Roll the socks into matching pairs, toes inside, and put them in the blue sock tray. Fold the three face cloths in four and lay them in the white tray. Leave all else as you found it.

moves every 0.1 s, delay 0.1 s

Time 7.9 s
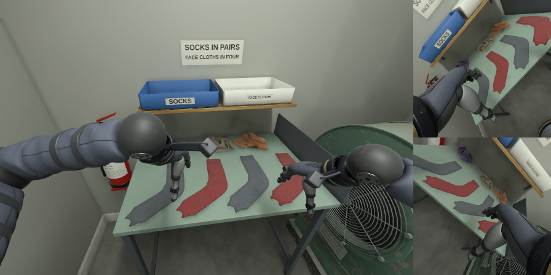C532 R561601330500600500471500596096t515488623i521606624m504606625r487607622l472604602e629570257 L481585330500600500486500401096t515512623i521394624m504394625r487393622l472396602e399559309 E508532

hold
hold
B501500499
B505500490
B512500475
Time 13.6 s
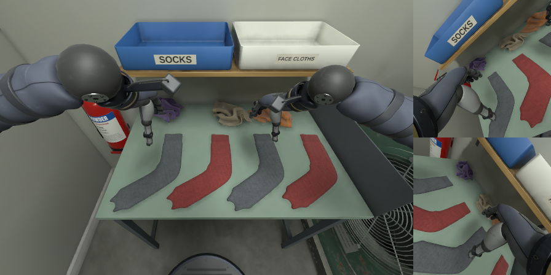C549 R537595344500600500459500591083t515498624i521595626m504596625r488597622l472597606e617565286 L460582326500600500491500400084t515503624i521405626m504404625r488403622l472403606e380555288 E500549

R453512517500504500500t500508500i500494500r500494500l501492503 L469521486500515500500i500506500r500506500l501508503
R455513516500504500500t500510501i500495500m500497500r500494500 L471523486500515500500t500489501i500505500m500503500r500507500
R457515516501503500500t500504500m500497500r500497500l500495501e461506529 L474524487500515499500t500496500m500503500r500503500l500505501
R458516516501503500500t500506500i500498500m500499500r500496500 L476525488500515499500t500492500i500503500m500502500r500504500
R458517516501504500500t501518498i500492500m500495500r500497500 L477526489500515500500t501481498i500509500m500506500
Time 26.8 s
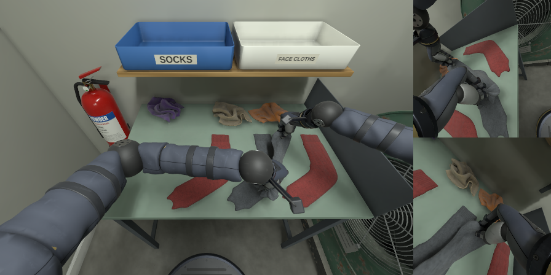C549 R573634364500600500486500599000t516537625i522552626m504551625r488547622l472549609e624568276 L545634308500600500418500442000t516460625i523447627m505450625r488453622l473451609e446591307 E500549

R482528508 L483529508
R481526508 L482526508
R485520506 L485520506
R491514504 L490513504
R496507502 L496507502
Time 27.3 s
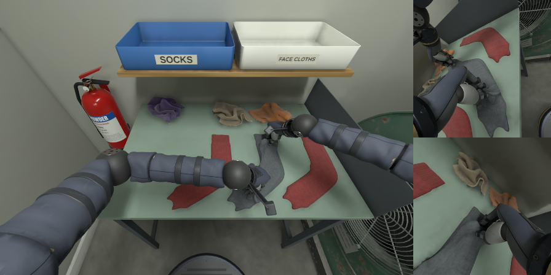C549 R566644367500600500486500599000t516537625i522552626m504551625r488547622l472549609e618575282 L539644311500600500418500442000t516460625i523447627m505450625r488453622l473451609e438596304 E500549

L499503500
hold
hold
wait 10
R500502500 L499502500
R500504500 L499504500
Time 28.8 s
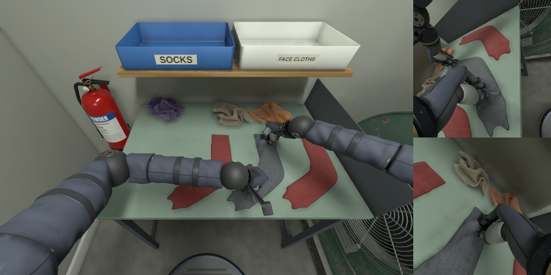C549 R565645368500600500486500599000t516537625i522552626m504551625r488547622l472549609e617575282 L538645311500600500418500442000t516460625i523447627m505450625r488453622l473451609e437596304 E500549

R500505500 L500506500
R500505500 L500505500
hold
hold
L500501500
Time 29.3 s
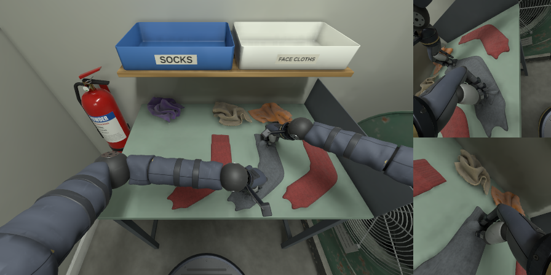C549 R565647368500600500486500599000t516537625i522552626m504551625r488547622l472549609e617576282 L538647311500600500418500442000t516460625i523447627m505450625r488453622l473451609e437597303 E500549

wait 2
R500501501t504538481i497478490m501491495r500501500l500501500 L499500499t504461479i496523489m500509495r500498500l499499500
R500501502t502520492i498494497m500504499r499508501l497509502 L498500499t501480491i498507497m499496499r499492501l496489503
R499500503t499489500i500519501m499522501r498525502l497526503 L497501498t499513500i499481501m500478501r498474503l496476503
R499500503t500472499i500530500m499532500r498533500l499532501 L497501498t499529500i500471499m501466501r499465500l500469501
R499500503t500466500i500528499m499528500r501526499l502526499 L498500498t500537500i499470498m501471500r500473499l502475498
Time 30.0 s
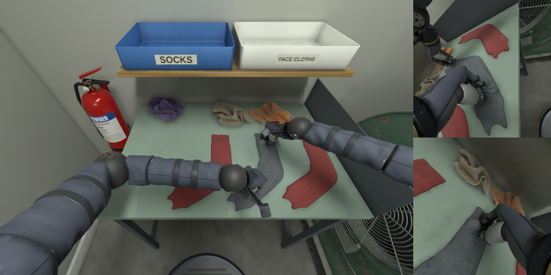C549 R565647369500600500486500599023t515530625i521566627m504570626r486568624l469571612e616576283 L537647311500600500418500442021t515468625i522433627m504431626r486431624l469429612e436597303 E500549

R499500503t500476499i500520498m500516499r502513498l502513498 L498500499t500529499i498475496m501481499r502487498
R499500503t500491500r502509499l502508498 L498500499t500518497i498484496m500490498r501493499l502491498
R499500503t500499500i500504500 L498500498t500506499i500498500m500497500
R500499503i500501500 L498500498t500498500i501504501m500501500l501497499
R500499502t500501500r500501500 L498500498t500491501i501509502r500503499l501504500
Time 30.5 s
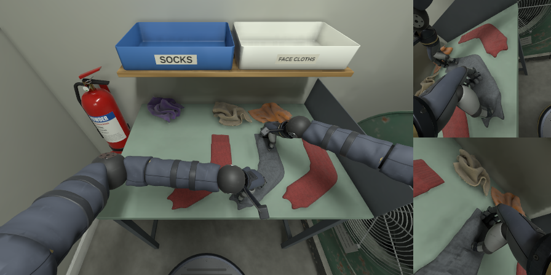C549 R565647370500600500486500599063t515508624i521585625m504586625r488586622l472588609e616576284 L536647310500600500418500442068t515495624i521412625m504413625r487414622l472412610e435598303 E500549

R500500502 L498500499t501481500i500511501m500505500
R499500503 L498500498t501474498i500515500m500508500r500505500l500505500
R499500503 L497500498t501483499i500510500r500505500l500505500
L497500498t500493499i500507499m500507499r500509500l500508500
R500500502 L497500499i500505499m500507499r500511500l500510500
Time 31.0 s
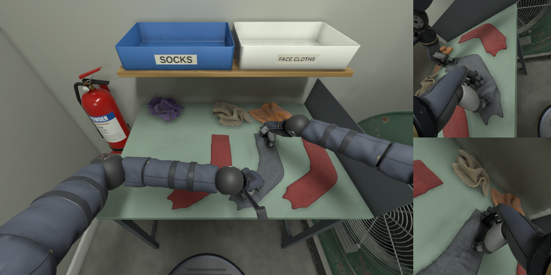C549 R565647371500600500486500599063t515508624i521585625m504586625r488586622l472588609e615576285 L535647309500600500418500442033t516472623i521427625m504422625r487424621l473422610e434598303 E500549

R500500503 L498500498t499503501m500506500r500509500l500509500
R500500503 L498500498t499504501i500501501
R499499503 L498500498i500500501r500503500l500503500
R499499503 L498500499m500502500r500503500l500502500
R499500503 L498500498i500501500l500502500
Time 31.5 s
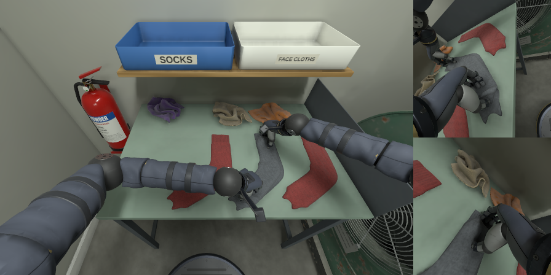C549 R565647373500600500486500599063t515508624i521585625m504586625r488586622l472588609e614577286 L534647308500600500418500442033t515476624i521429625m504427625r487432621l473430610e433598302 E500549

R500500502 L498500498t500501500r500502500
R500500502 L498500499l500502500
L498500499
hold
hold
